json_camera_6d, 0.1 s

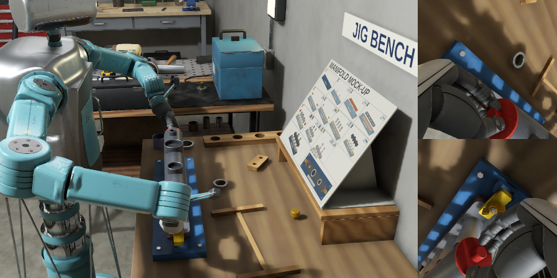R -79 145 1042, -4 -36 93, -16 92 35, 32, tips 16 22 124, 22 69 125, 4 69 125. L -115 -17 1392, 13 43 -89, -35 -82 -45, 5, tips 17 -35 124, 23 -57 125, 4 -52 125. Base. Camera 713, -1 -90 -43
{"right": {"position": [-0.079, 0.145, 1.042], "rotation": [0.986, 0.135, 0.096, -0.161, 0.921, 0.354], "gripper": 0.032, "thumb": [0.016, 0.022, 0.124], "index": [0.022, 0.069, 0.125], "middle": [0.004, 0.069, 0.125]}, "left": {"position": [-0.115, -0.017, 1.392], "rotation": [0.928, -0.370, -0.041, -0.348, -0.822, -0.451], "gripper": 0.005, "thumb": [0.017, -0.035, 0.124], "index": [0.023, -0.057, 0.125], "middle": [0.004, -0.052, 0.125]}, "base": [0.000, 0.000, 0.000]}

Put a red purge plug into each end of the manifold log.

{"right": {"position": [-0.076, 0.152, 1.021], "rotation": [0.986, 0.133, 0.098, -0.159, 0.922, 0.353], "gripper": 0.039, "thumb": [0.015, 0.017, 0.125], "index": [0.022, 0.069, 0.125], "middle": [0.004, 0.069, 0.125]}, "left": {"position": [-0.116, -0.016, 1.386], "rotation": [0.928, -0.369, -0.045, -0.349, -0.823, -0.447], "gripper": 0.000, "thumb": [0.019, -0.053, 0.118], "index": [0.020, -0.040, 0.118], "middle": [0.005, -0.050, 0.125]}, "base": [0.000, 0.000, 0.000]}
